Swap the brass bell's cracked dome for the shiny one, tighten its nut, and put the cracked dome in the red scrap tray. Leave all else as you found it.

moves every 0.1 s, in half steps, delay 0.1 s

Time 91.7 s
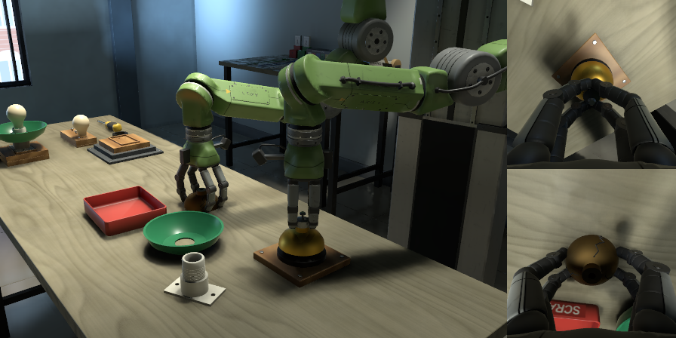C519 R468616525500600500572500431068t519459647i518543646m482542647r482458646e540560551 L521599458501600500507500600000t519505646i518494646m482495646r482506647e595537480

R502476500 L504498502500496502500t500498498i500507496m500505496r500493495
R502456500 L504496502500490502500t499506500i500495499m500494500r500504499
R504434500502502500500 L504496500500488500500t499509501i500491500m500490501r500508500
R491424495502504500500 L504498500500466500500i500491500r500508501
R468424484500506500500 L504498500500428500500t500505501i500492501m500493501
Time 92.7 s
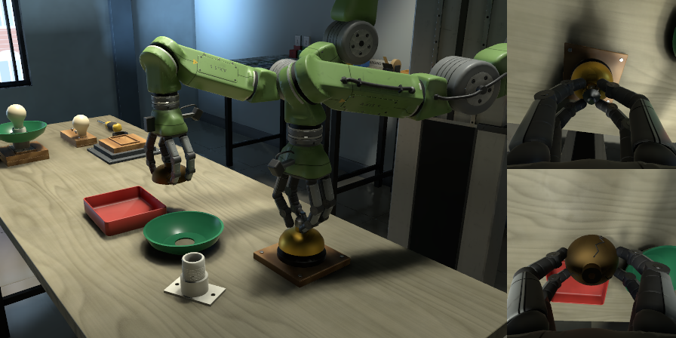C519 R449596517501600501565500424068t519459647i518543646m482542647r482458646e522549544 L521599458500600500421500561015t518515647i518484647m482485647r482514647e595541480

R412496464500512502500 L504498500500392500500
R417504468500510502500 L504498500498392500500
R429514472498506504500 L504498500498392500500
R450524480498504504500 L504500502500394500500
R475526489t499514498i501481498m501480497r501520497 L504500500500394500500
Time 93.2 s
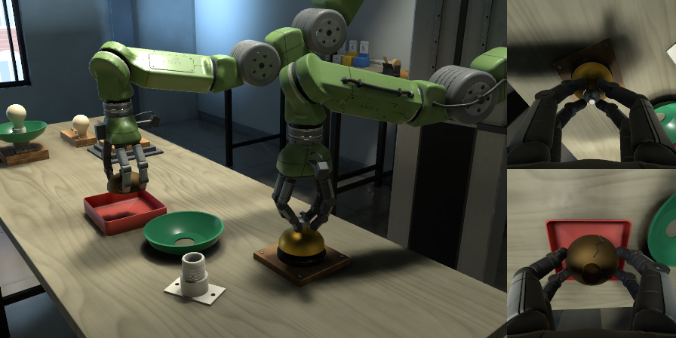C519 R427599508501600501559500419068t519459647i518543646m482542647r482458646e500538536 L522598459500600500406500467014t518515647i518485647m482485647r482514647e596545480

R494520495 L504498500500392500500
R502510500 L504498500500392500500
R504500500 L504498500500394500500
L502498500500394500500
L502500498500394500500
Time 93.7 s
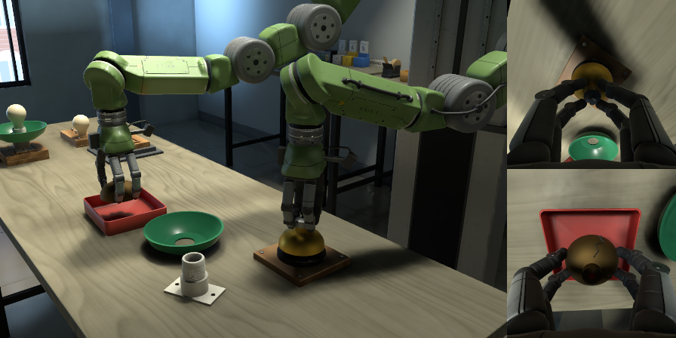C519 R425603507500600500558500419068t519459647i518543646m482542647r482458646e497536535 L522598459500600500476500403014t518515647i518485647m482485647r482514647e595549480

L502500500500392500500
L502498500500392500500
L502498500500392500500
L504498500500394500500
L504498500500394500500
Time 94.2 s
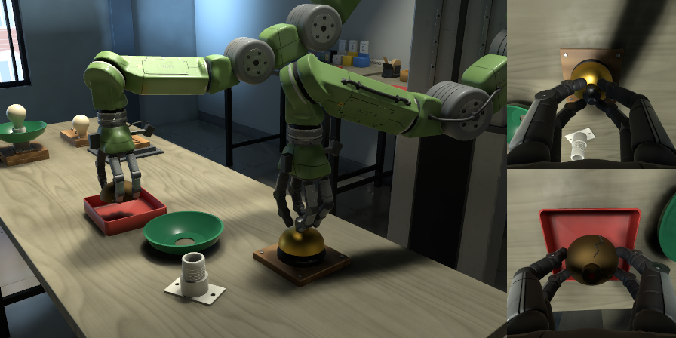C519 R425603507500600500558500419068t519459647i518543646m482542647r482458646e497536535 L522599459500600500575500434014t518515647i518485647m482485647r482514647e594553479

L502498500500394500500
L502500498498392500500
L504498500500392500500
Ri501481498m501480497r501520497 L504498500500394500500
Ri501481498m501480497r501520497 L502498500500394500500
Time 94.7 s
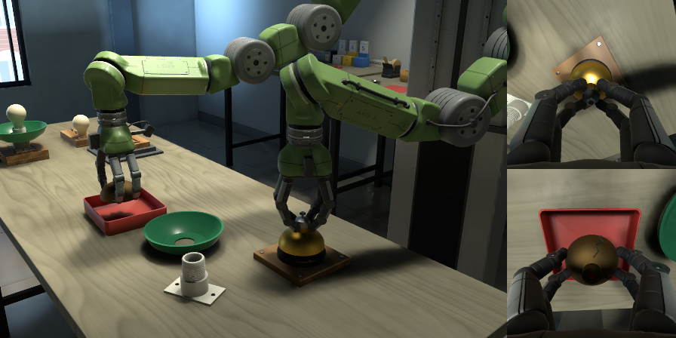C519 R425603507500600500558500419068t519459647i518543646m482542647r482458646e497536535 L522598458500600500597499526014t518515647i518485647m482485647r482514647e593556479

Ri501480498m501480497r501520497 L502498500500394500500
Ri501480498m501480497r501520497 L504498500498416500500
Ri501480498m501480497r501520497 L504500500500458500500
Ri501481498m501480497r501520497
Ri501481498m501480497r501520497
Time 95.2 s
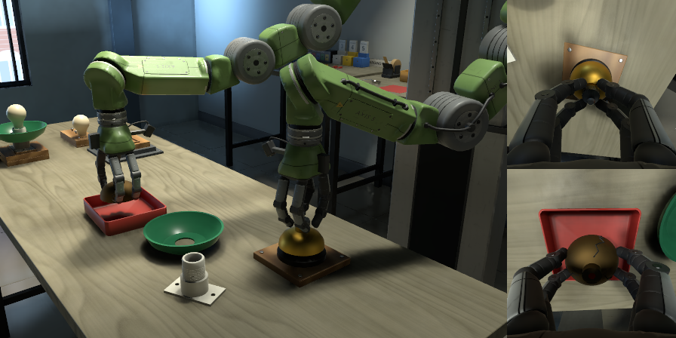C519 R425603507500600500558500419068t519459647i518543647m482542647r482458646e497536535 L522599459501600501566499575014t518515647i518485647m482485647r482514647e593557479

Ri501480498m501480497r501520497
Ri501480498m501480497r501520497 L504498500
Ri501480498m501480497r501520497
R504496502i501480498m501480497r501520497
Ri501480498m501480497r501520497
R504496500i501480498m501480497r501520497
Ri501480498m501480497r501520497
Ri501480498m501480497r501520497
Ri501480498m501480497r501520497 Lt500497500i500503500m500503500r500497500
Ri501480498m501480497r501520497 L502498500500504502500t500495500i500505500m500505500r500495500
Ri501480498m501480497r501520497 L502498500500508502500i500505500r500495500
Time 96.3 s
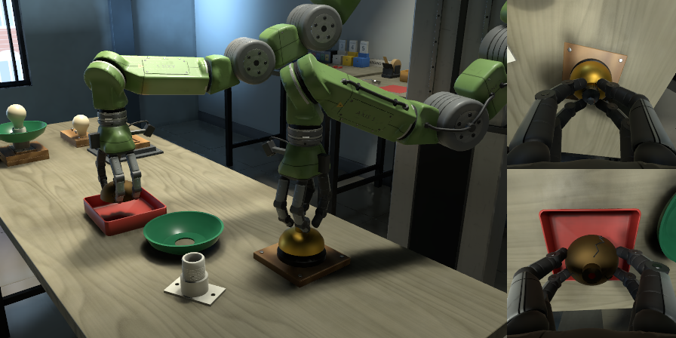C519 R425603507500600500558500419068t519459647i518543647m482542647r482458646e497536535 L522599459500600501567499574012t518514647i518486647m482486647r482513647e593557479

Ri501480498m501480497r501520497 L504498500500510500500t500495500i500505500m500505500r500495500
Ri501480498m501480497r501520497 L504498500500510500500t500495500i500505500m500505500r500495500
Ri501480498m501480497r501520497 L504498500500512500500t500495500i500505500m500505500r500495500
Ri501480498m501480497r501520497 L502498500500522500500t500499499i500502499m500502499r500499499
Ri501480497m501480497r501520497 L502500500500554500500t500492496i500513494m500512494r500488494
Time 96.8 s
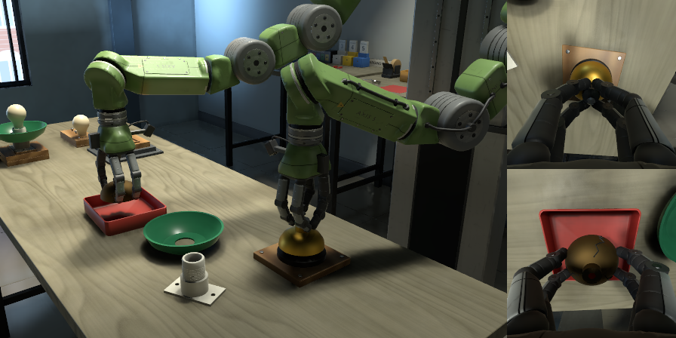C519 R425603507500600500558500419068t519459647i518543647m482542647r482458646e497536535 L522598459500600500574500567000t518507647i518492647m482492647r482507647e593557479

Ri501480497m501480497r501520497 L504500500500586500500t500485492i500523488m500522488r500478488
Ri501480498m501480497r501520497 L504498500500604500500i500521489r500479489
Ri501481498m501480497r501520497 L504498500500606500500t500486493i500523488m500521489r500478488
Ri501481498m501480497r501520497 L502496500500606500500t500485492i500525486m500520488r500478487
Ri501480498m501480497r501520497 L504496502500606500500t500483491i500527484m500523487r500475485
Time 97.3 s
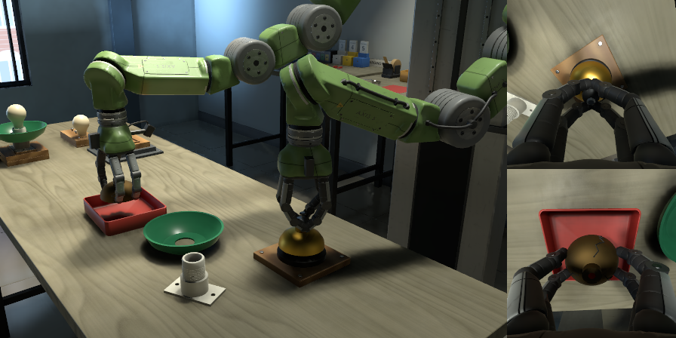C519 R425603507500600500558500419068t519459647i518543647m482542647r482458646e497536535 L522599458501600500600499500000t519504645i518494646m482497644r482504645e593556479

Ri501480498m501480497r501520497 L504496502500606500500
Ri501480498m501480497r501520497 L504498500502606500500
Ri501480497m501480497r501520497 L504498500502606500500
Ri501480497m501480497r501520497 L504498500500606502500m500522486
Ri501480498m501480497r501520497 L504498502500606502500
